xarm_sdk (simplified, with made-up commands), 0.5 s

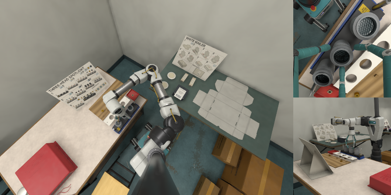R 388 -17 101, 0 0 -100, 95 30 0, 65, tips 0 -39 199, 34 19 200, -33 19 199. Base. Camera 130 -45 989, 25 -25 -93, -70 -71 0
arm.set_servo_cartesian([387.9, -16.5, 100.7, -179.9, -0.1, 107.6])
arm.set_gripper_position(316)
arm.move_thumb(0.0, -39.3, 199.0)
arm.move_index(33.7, 19.5, 199.6)
arm.move_middle(-33.5, 19.3, 199.2)
base.move(0.0, 0.0, 0.0)

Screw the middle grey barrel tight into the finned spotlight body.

arm.set_servo_cartesian([388.5, -17.2, 100.0, -180.0, -0.3, 165.3])
arm.set_gripper_position(255)
arm.move_thumb(0.0, -32.7, 199.0)
arm.move_index(26.9, 15.4, 199.6)
arm.move_middle(-27.2, 16.2, 199.3)
base.move(-0.1, -0.1, 0.0)
